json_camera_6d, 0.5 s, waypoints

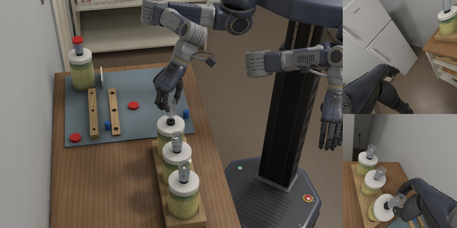R -3 -31 1585, 0 74 67, -70 48 -52, 27, tips 15 25 124, 24 67 125, 6 67 125, -10 43 56, -22 41 51. L 470 57 1529, 1 74 68, 22 -66 72, 96, tips 15 12 123, 21 -106 124, 4 -106 125, -13 -107 122, -28 -104 102. Base. Camera 2158, 0 -74 -67
{"right": {"position": [-0.003, -0.031, 1.585], "rotation": [0.709, 0.474, -0.522, -0.705, 0.477, -0.525], "gripper": 0.027, "thumb": [0.015, 0.025, 0.124], "index": [0.024, 0.067, 0.125], "middle": [0.006, 0.067, 0.125], "ring": [-0.010, 0.043, 0.056], "little": [-0.022, 0.041, 0.051]}, "left": {"position": [0.470, 0.057, 1.529], "rotation": [-0.976, -0.144, 0.165, 0.219, -0.661, 0.718], "gripper": 0.096, "thumb": [0.015, 0.012, 0.123], "index": [0.021, -0.106, 0.124], "middle": [0.004, -0.106, 0.125], "ring": [-0.013, -0.107, 0.122], "little": [-0.028, -0.104, 0.102]}, "base": [0.000, 0.000, 0.000]}

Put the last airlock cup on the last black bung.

{"right": {"position": [-0.001, -0.024, 1.591], "rotation": [0.710, 0.478, -0.518, -0.705, 0.474, -0.528], "gripper": 0.012, "thumb": [0.016, 0.042, 0.120], "index": [0.023, 0.060, 0.123], "middle": [0.006, 0.058, 0.122], "ring": [-0.010, 0.043, 0.056], "little": [-0.021, 0.041, 0.051]}, "left": {"position": [0.470, 0.057, 1.529], "rotation": [-0.976, -0.144, 0.165, 0.219, -0.661, 0.718], "gripper": 0.096, "thumb": [0.015, 0.012, 0.123], "index": [0.021, -0.106, 0.124], "middle": [0.004, -0.106, 0.125], "ring": [-0.013, -0.107, 0.122], "little": [-0.028, -0.104, 0.102]}, "base": [0.000, 0.000, 0.000]}
